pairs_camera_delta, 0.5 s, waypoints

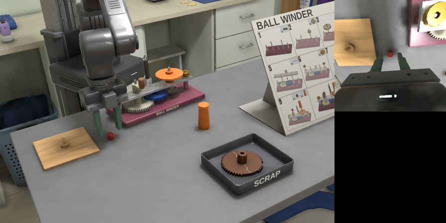R -152 43 994, 7 87 48, 85 -31 44, 42. Camera 543, -7 -87 -48

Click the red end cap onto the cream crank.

position x=+1 y=+18 z=+9
